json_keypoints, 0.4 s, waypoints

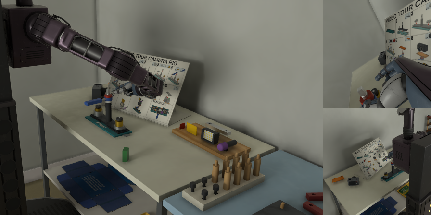R 365 -152 165, -72 60 -34, 64 77 0, 28, tips 13 11 104, 13 67 105, 5 37 62, -8 34 56, -18 33 50. Base. Camera -425 -1440 636, 59 73 -34, 78 -62 3
{"arm": {"points": [452.2, -223.7, 205.7, 350.0, -170.1, 165.0, 380.6, -133.3, 164.7], "thumb": [12.6, 11.4, 104.3], "index": [12.9, 67.1, 105.3], "middle": [5.2, 36.6, 62.4], "ring": [-8.4, 33.7, 55.5], "little": [-17.9, 32.8, 50.2]}, "base": [0.0, 0.0, 0.000]}

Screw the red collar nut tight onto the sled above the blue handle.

{"arm": {"points": [433.5, -207.9, 188.9, 331.2, -155.4, 147.0, 361.8, -118.1, 146.7], "thumb": [12.6, 11.2, 104.7], "index": [12.9, 67.3, 105.3], "middle": [4.6, 36.6, 62.2], "ring": [-8.1, 34.0, 55.2], "little": [-18.0, 32.9, 50.1]}, "base": [0.0, -0.2, 0.000]}
